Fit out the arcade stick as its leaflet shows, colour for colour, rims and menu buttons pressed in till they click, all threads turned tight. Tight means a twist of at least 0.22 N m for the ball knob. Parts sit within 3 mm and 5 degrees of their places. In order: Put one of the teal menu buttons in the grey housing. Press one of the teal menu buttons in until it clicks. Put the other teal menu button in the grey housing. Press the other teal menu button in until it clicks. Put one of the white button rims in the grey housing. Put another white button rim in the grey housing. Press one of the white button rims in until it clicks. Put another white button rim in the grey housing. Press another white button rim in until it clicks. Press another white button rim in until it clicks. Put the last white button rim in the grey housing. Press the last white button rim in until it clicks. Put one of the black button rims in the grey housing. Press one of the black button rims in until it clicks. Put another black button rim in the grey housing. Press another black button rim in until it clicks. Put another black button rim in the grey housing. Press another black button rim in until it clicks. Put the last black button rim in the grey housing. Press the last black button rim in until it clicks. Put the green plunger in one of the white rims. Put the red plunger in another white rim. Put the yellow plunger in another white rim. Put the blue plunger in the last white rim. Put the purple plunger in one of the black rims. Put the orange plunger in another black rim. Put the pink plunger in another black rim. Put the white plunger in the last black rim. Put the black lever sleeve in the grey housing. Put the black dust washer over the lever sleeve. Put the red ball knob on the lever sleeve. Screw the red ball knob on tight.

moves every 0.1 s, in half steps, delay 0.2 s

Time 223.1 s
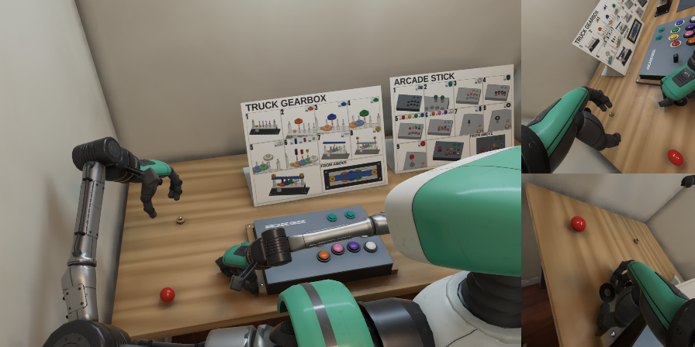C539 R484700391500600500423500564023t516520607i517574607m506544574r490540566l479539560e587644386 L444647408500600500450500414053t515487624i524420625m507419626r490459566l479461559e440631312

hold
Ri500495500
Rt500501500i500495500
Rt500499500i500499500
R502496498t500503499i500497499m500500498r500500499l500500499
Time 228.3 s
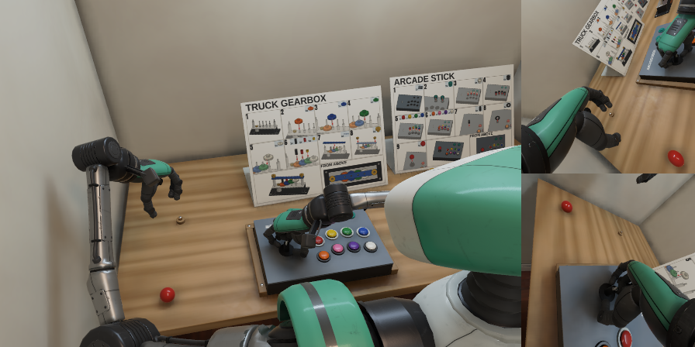C539 R514687404500600500413500550020t516523607i517570608m507545563r490543557l478541552e620639396 L444648408500600500450500414053t515487624i524420625m507419626r490459566l479461559e446646322

R500500498
Ri501494498r500501500
hold
hold
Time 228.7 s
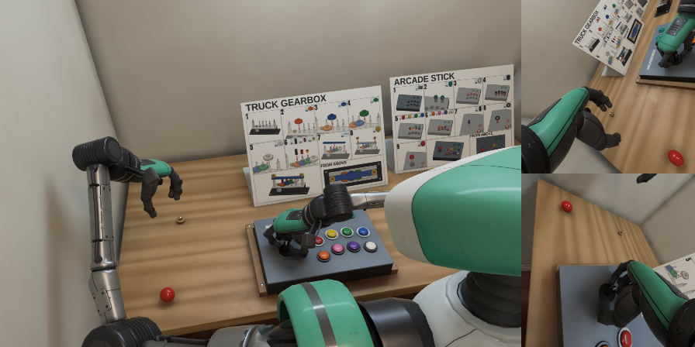C539 R514687404500600500413500550020t516523607i517570608m507545563r490543556l478541551e620639396 L444647408500600500450500414053t515487624i524420625m507419626r490459566l479461559e446646322

R500502500t500503499i500496499 L500514484500492500500
Rt500501500i500499500 L500532466500484500500e500528452
Rt500499500i500501500 L499552445500478500500e511552433
Rt499498500i500502500 L499566431500472500500e524570422
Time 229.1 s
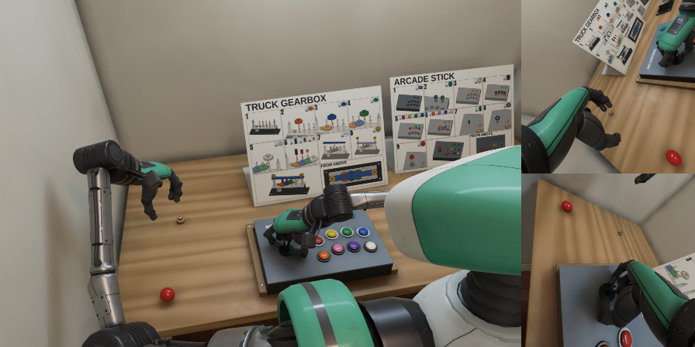C539 R514687404500600500413500550020t516523607i517570608m507545562r490543556l478541551e620639396 L444652403500600500456500410053t515487624i524420625m507419626r490459566l479461559e445648317

Rt500497500i500503500 L497572425500468500500
Rt500497500i500503500 L500574423500466500500
Rt499495500i499506499m500500502r500499502l500499501 L499578427498466500500
R500494498t499497500m500500505r500499503l501497503 L498580435498470500500
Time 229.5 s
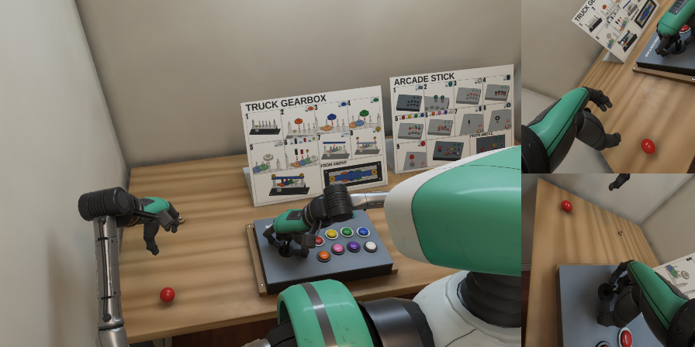C539 R514687404500600500413500550024t516520607i517572608m507545562r490543556l478541551e620639396 L443665390500600501475501403053t515487624i524420625m507419626r490459566l479461559e453664300

R500478498t500498500m500497508r500498506l501498505 L498572453498480500500
R504458501i500501500m499499511r500499504 L499560474498490500500
R520442503500502500500 L499542490
R542438505500504500500m500501504r500500502l501500502 L501526496
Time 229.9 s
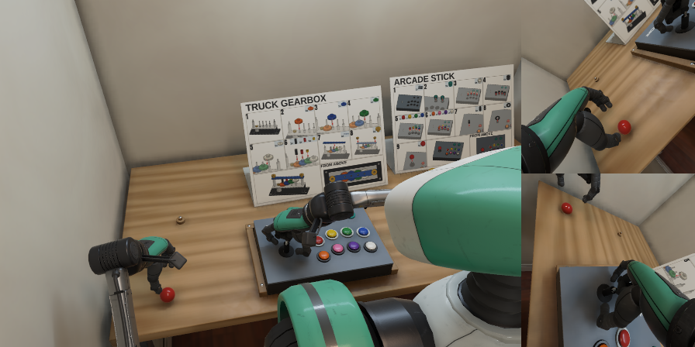C539 R514683404500600500413500550028t516517607i516577607m506543571r490541561l478539555e620637397 L443680380500600501491501400053t515487624i524420625m507419626r490459566l479461559e464674289

R569446509500508500500 L502512498
R590460509500510500500r500500502l500500502e582490492
R600474509500508500500r500500502l500500502
R601484511498508500500
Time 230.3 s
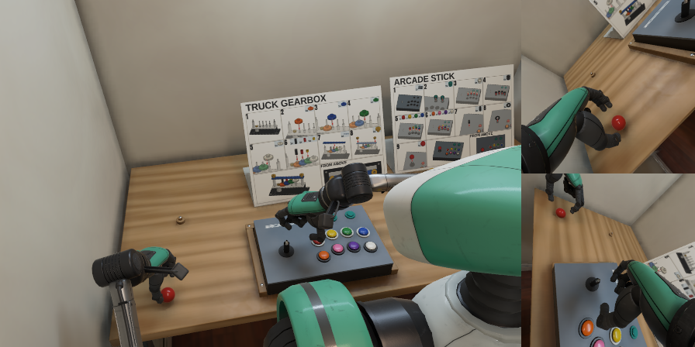C539 R529671405499600501416499555029t516517607i516577607m506544575r490541564l478539558e632632397 L443684379500600500491500400053t515487624i524420625m507419626r490459566l479461559e466675288

R603490511498508498500l501500502
R603490511498510498500r500499501
R601492511498510498500
R595492510498508500500r500499501
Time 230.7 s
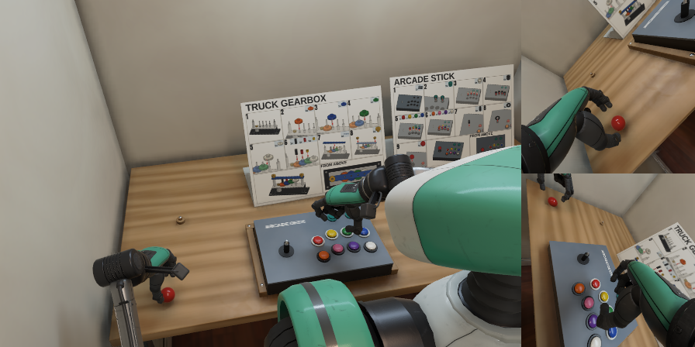C539 R548669407500600500419499559029t516517607i516577607m506544575r490541565l479539560e652631391 L443684379500600500491500400053t515487624i524420625m507419626r490459566l479461559e466675287

R578494508498506500500
R556496505500506498500
R528498504
R510500501
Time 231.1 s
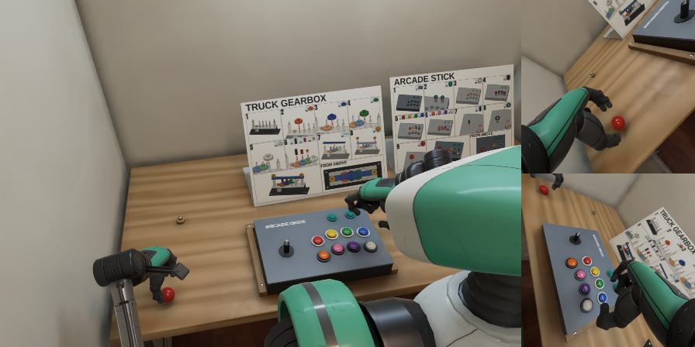C539 R565667409500600500423500564029t516517607i516577607m506544575r490540566l479539560e667630382 L443684379500600500491500400053t515487624i524420625m507419626r490459566l479461559e466675288

hold
hold
L500512500500498502500t500497500i499503500m499503500
L498526500i499501501m499502500
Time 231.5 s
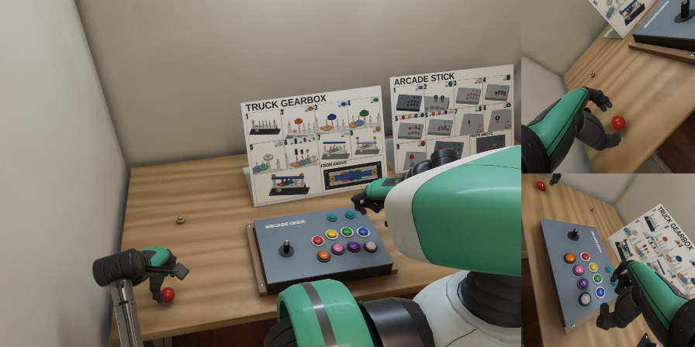C539 R565667409500600500423500564029t516517607i516577607m506544575r490540566l479539560e668630381 L443684380500600500491500400053t515487624i524420625m507419626r490459566l479461559e466675288

L498534500t500493499i499503500m500504499r500500498l500500499
L500534500t500497500i500503500m500503500r500501500l501500500
L500526498t500497500m500503500r500500499
L500514498t500500501m500501500r500500501l500500501
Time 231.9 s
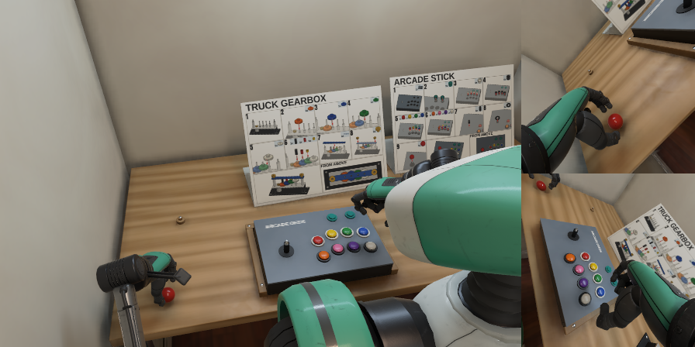C539 R565667409500600500423500564029t516517607i516577607m506544575r490540566l479539560e668630381 L443690380500600500492500400044t515482624i523423625m506423625r490460565l479461559e468677286

L500506500
hold
L500500500
hold
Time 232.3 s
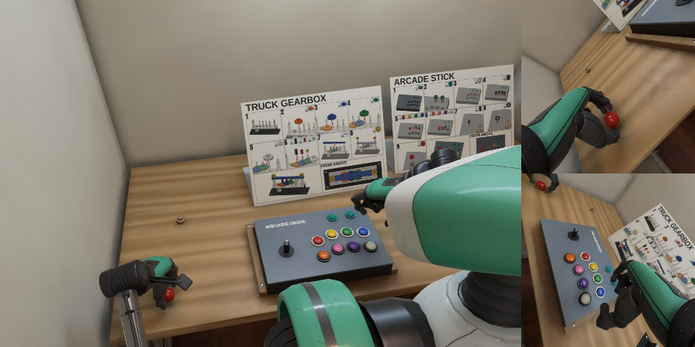C539 R565667409500600500423500564029t516517607i516577607m506544575r490540566l479539560e668630381 L443692380499600500492500400043t515482625i524424625m506424625r490460566l478461560e469677285

R504500501 Lt500496499i500503500m500502500
R524500505 L500500500t500491499i500508500m500508500
R547500508 Lt500488500i500512500m500512500
R575498514 Lt500499500i500502500m500502500
R591498516500500502500 L502500498t501492498i499503499m500501499r500500498l501500499
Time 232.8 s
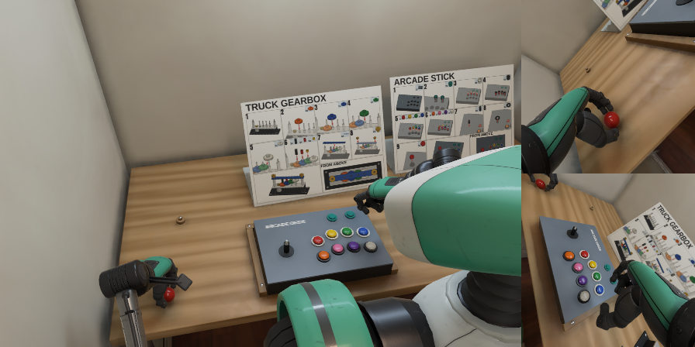C539 R572668410500600500423500564029t516517607i516577607m506544575r490540566l479539560e672629378 L443692380500600500492500400029t515476625i524431626m506432626r490460566l478461560e469677285

R583500515 Lt502480493i499507497m500506496r500500497l501500497
R561500512 L500498500t503470489i498514496m499512495
R531500506 L500490502500502500500t503473490m499512495r500500497l501500497
R510500503 L506480503t503473490i498517495m499514495r500500497l501500498
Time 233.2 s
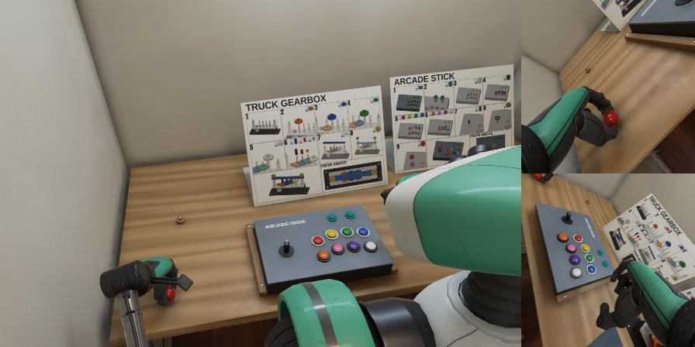C539 R586667413499600500423499564029t516517607i516577607m506544575r490540566l479539560e683627365 L443692379499600500492500400027t515472623i524430625m506431624r490460564l479461557e469677285

L527472510500506500500l500500498
L550468517500508500500r500500497l500500498
L574464524500512500500l500500498
L587462529500514500500
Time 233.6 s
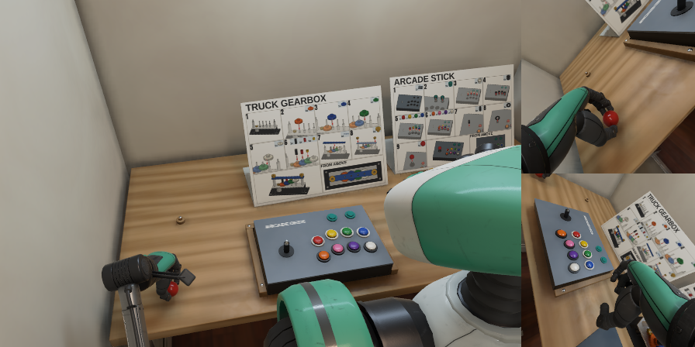C539 R588667413500600500423500564029t516517607i516577607m506544575r490540566l479539560e684627364 L450686382499600500487500401026t515472624i524431625m505432624r490460560l479461555e467676287

L595460532500518498500r500499497l500499498
L595460530500518498500
L595460530500518498500e480492550
L597460531500516500500t502473490r500499499l500499499e480490558
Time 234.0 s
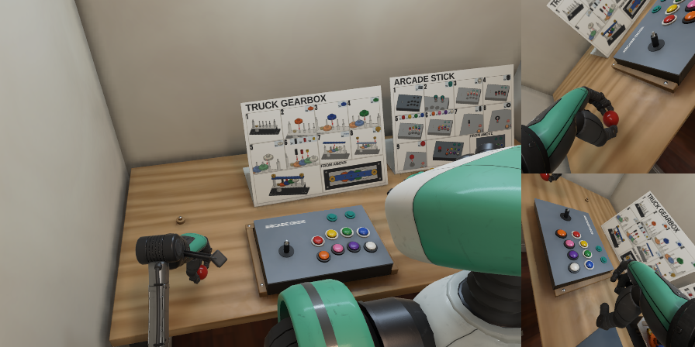C539 R588667413500600500423500564029t516517607i516577607m506544575r490540566l479539560e684627364 L469678388499600500475500403026t515472624i524431625m505432624r490459557l479460552e463674294

L597460533500516500500
L595460532500518498500
L595460530502518498500t503473490m501513496r499499499l500499499
L595460530502516498500
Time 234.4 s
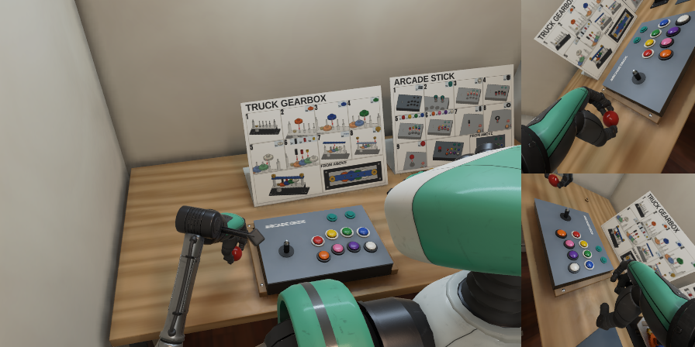C539 R588667413500600500423500564029t516517607i516577607m506544575r490540566l479539560e684627364 L489670395499600499463499407026t514472624i524431625m505432624r490458557l478459551e458671307

L595466532500516498500
L591474532500516498500
L572492523500512498500
L547510514502510498500
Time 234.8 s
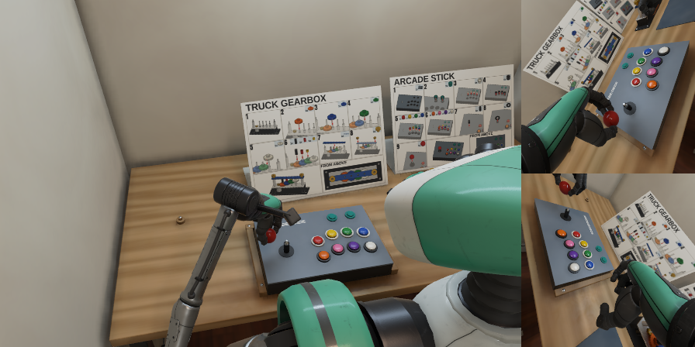C539 R588667414500600500423500564029t516517607i516577607m506544575r490540566l479539560e684627364 L508664401499600499453499412026t515472624i524431625m507431625r490458556l478458551e460668325

L521520507
L508520503t503480494i498512497m499510497r500499499
L500512500500500498500t503482495i498511497m499509497
Lr500499500
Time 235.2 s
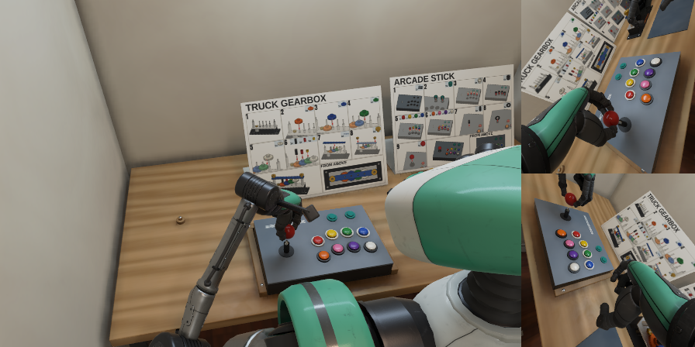C539 R588667413500600500423500564029t516517607i516577607m506544575r490540566l479539560e684627364 L512667403499600500450499413026t515472624i524431625m507431625r490458556l478458551e462670327

Lt502481494
hold
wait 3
L500504498e504508497
L499508496
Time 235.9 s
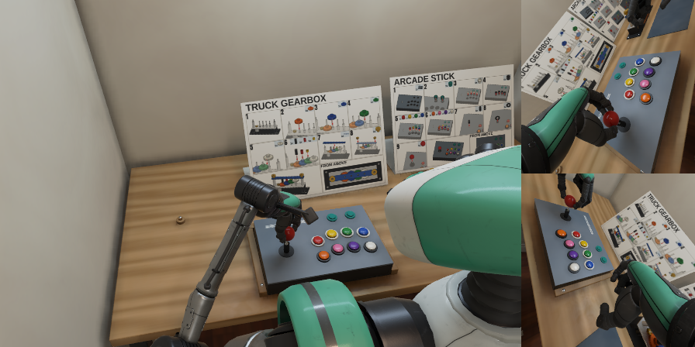C539 R588667413500600500423500564029t516517607i516577607m506544575r490540566l479539560e684627364 L512668403500600500450500413027t515473624i524431625m506432625r490457556l478458551e462670327

L498508498
L498506502
L500506502
L500506502
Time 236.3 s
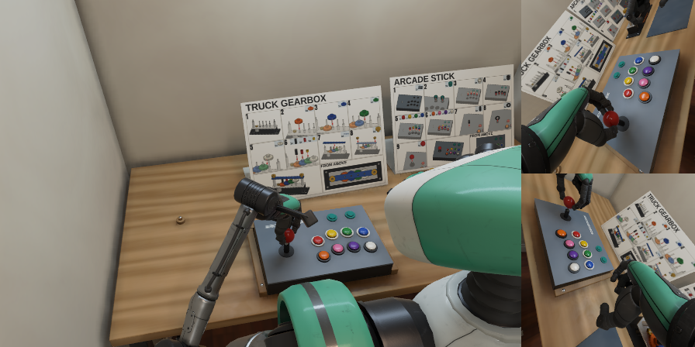C539 R588667413500600500423500564029t516517607i516577607m506544575r490540566l479539560e684627364 L512670403500600500450500413027t515473624i524431625m506432625r490457556l478458551e462671326

L500508500
L500510500
hold
hold
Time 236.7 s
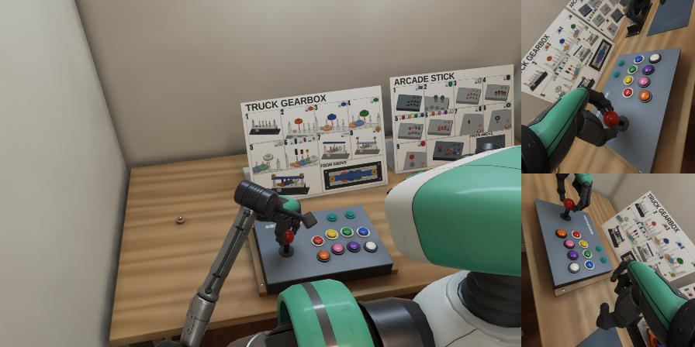C539 R588667413500600500423500564029t516517607i516577607m506544575r490540566l479539560e684627364 L512671403500600500450500413027t515473624i524431625m506432625r490457556l478458551e463672325

Lt502478493i498513497m500510497
R500500500
Lt503473491i498515496m500512496
L500502500500504500500t503472489i498516495
L500502500500508500500
L500502502500522500500
L500502502500538500500
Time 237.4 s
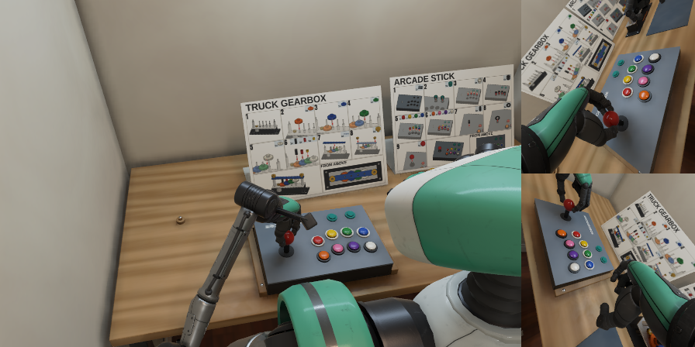C539 R588667413500600500423500564029t516517607i516577607m506544575r490540566l479539560e684627364 L512671403500600500449500414026t515473624i524432625m506432625r490457556l478458551e462672325

L500502502500564500500
L500502502500586500500
L500502502498596498500e510486548
L500504500498600498500e507476557
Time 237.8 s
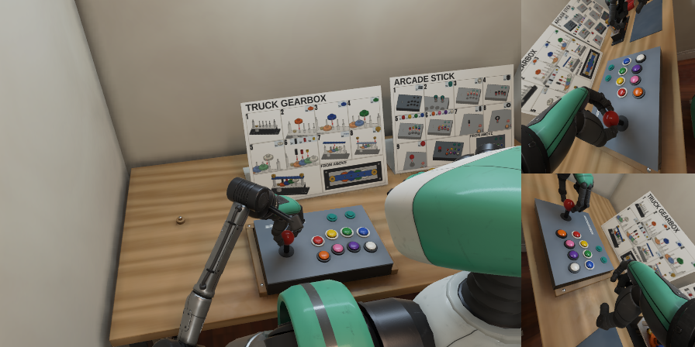C539 R588667413500600500423500564029t516517607i516577607m506544575r490540566l479539560e684627364 L512671403499600500423500436026t515473623i524432625m506432625r490457556l478458551e462669328

L500504500500600500500e494454560
L500504500500600500500e482430560
L500504500498600500500e484416560
L498502500498594500500e495420558
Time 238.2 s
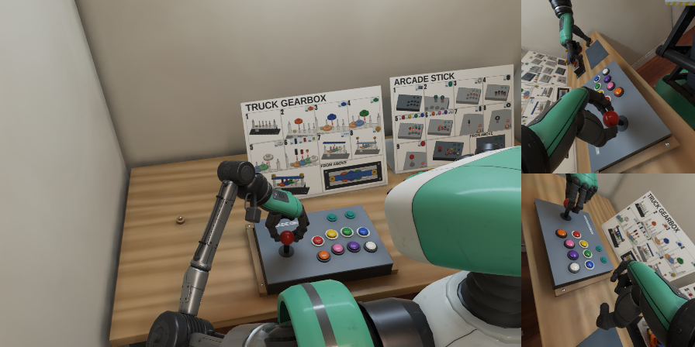C539 R588668413500600500423500564029t516517607i516577607m506544575r490540566l479539560e684627364 L512671403499600501400499501026t515473623i524432625m506432625r490457556l478458551e461660340

L498502500498560500500e499448536
L498502500500524498500
hold
hold
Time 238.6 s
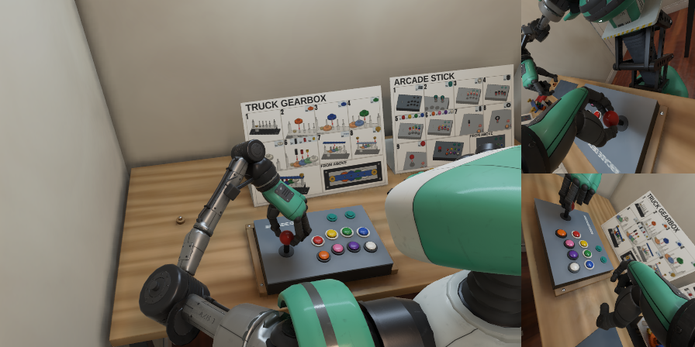C539 R588668413500600500423500564029t516517607i516577607m506544575r490540566l479539560e684627364 L512671403500600500414500552026t515473623i524432625m506432625r490457556l478458551e460649348

L500504500500514502500e505490511
L502504500500534502500e509474523
L502504500500564500500e515450540
L502504500500588500500e522432551
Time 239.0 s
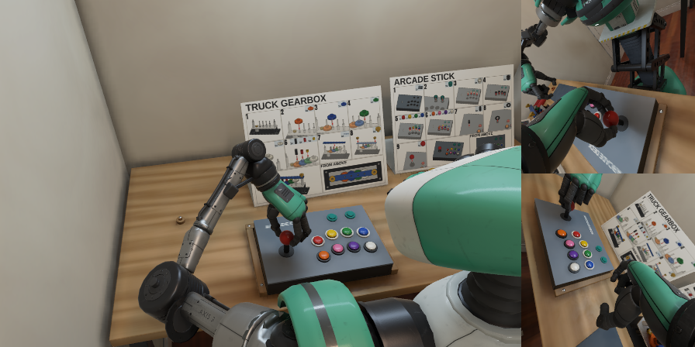C539 R588667413500600500423500564029t516517607i516577607m506544575r490540566l479539560e684627364 L512671403500600501418500558026t515473623i524432625m506432625r490457556l478458551e461647350

L502504500498600500500e525408554
L500502502498602502500e530390550
L498502502500604500500e535388541
L498502500500604500500t501473490m500512495e538400531
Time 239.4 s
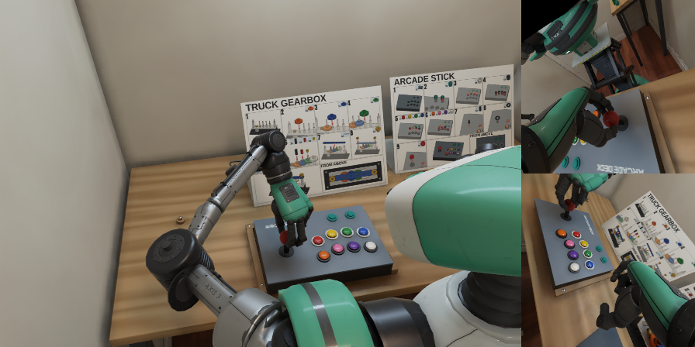C539 R588668413500600500423500564029t516517607i516577607m506544575r490540566l479539560e684627364 L513671404500600500475500597026t516472623i524431625m506432625r490457556l478458551e466629361

L498502500500602500500e536418521
L496502501500596500500e530438514
L496502501500562502500
L498502500500526502500
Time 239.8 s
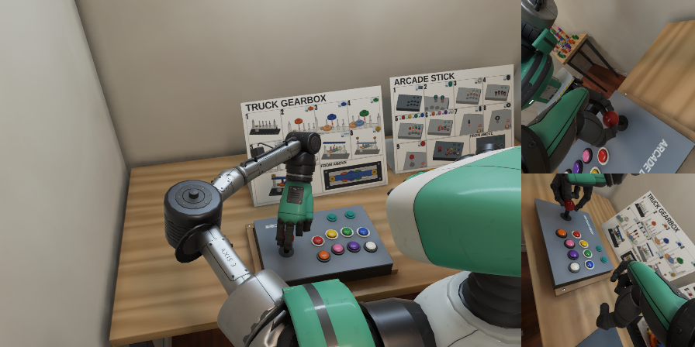C539 R588668413500600500423500564029t516517607i516577607m506544575r490540566l479539560e684627364 L513672403501600500545500589026t513472623i524432625m506431625r490457556l478458551e472612365

Lt505473491
L496502501
hold
L498502500500498500500t504479494i498512497m500510497
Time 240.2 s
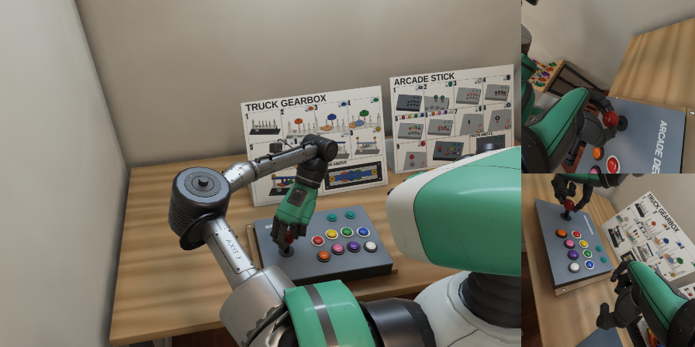C539 R588667413500600500423500564029t516517607i516577607m506544575r490540566l479539560e684627364 L513672403500600500555500583026t513473623i524432625m506432624r490457556l478458551e473610366

L500500500500496500500t501493498i499504499m500503499
L502496498500490500500t500501500i500499500m500499500e506484501
L502496498500478500500i500499500m500499500e504480499
L502496500500462500500t500501500i500498500m500498500
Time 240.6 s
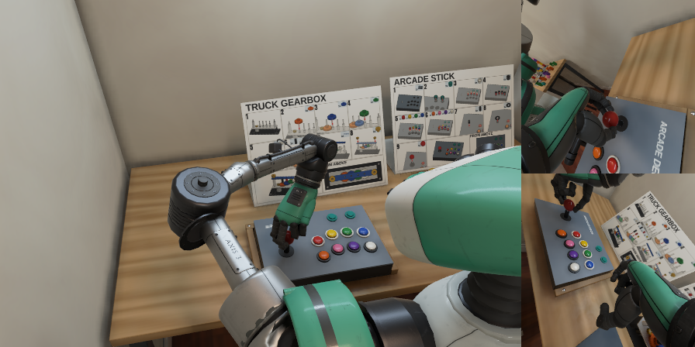C539 R588668413500600500423500564029t516517607i516577607m506544575r490540566l479539560e684627364 L513671403500600500552500585028t513474623i524431625m506431625r490457556l478458551e474609366

L502498500500434500500t500501500i500498500m500498500e491502495
L500500502500408500500t501507500i500495500m500494500r500501501l500501501
L498500504500396500500t502507500i500494500m500495500r500500503l501503503
L498500502500394500500m500497500r500501505l500501504e454508466
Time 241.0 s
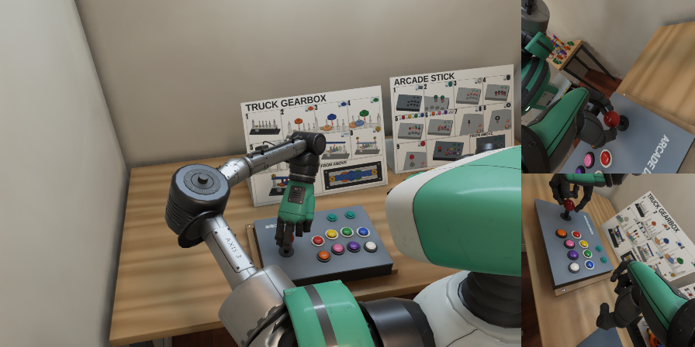C539 R588668413500600500423500564029t516517607i516577607m506544575r490540566l479539560e684627364 L514671404500600500502500600037t513478624i524426625m506426625r490457556l478458551e472609364

L498500500502394500500i500499500r500501503l501502504
L496500499502392500500t501501501r500502506l501501505
L496500499500392498500
L496500499500392498500r500501505l500500503
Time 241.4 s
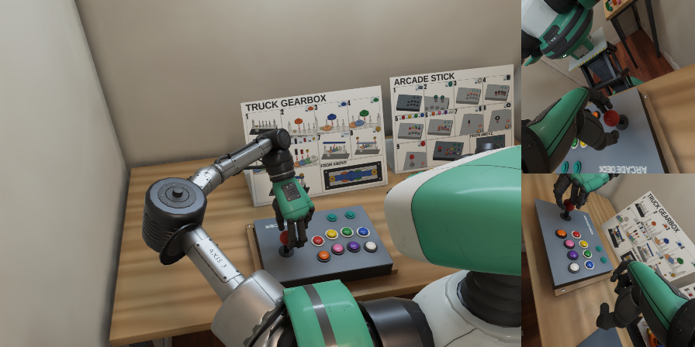C539 R588667413499600500423500564029t516517607i516577607m506544575r490540566l479539560e684627364 L513671404499600500432499573043t515482624i524424625m506424625r490459563l479461557e461611356

L496500499500394500500r500500502e442502420
L496498498502394500500l500500501
L498498498502394500500e453492411
L499498496502394498500
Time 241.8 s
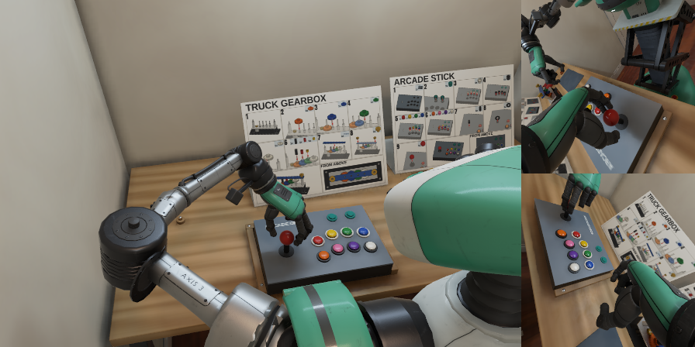C539 R588667414500600500423500564029t516517607i516577607m506544575r490540566l479539560e684627364 L512672404499600499401499516043t515483625i524424625m506424625r490460566l478461559e449612340

L498498498502398498500
L499498496502404500500e480492435
L501498496502410500500
L502498496502414500500e490506468
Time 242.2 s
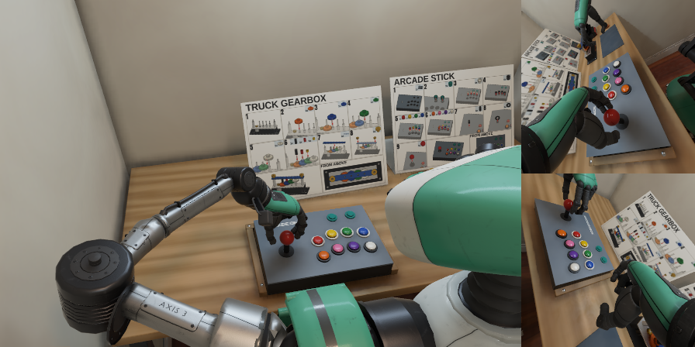C539 R588668413500600500423500564029t516517607i516577607m506544575r490540566l479539560e684627364 L511672403499600499421499439043t515483625i524424625m506424625r490460566l478461559e443610325

L502498496502414500500e492522485
Re500502500 L500498498502412502500e498526504
L498498498500408502500
L500498498500402502500
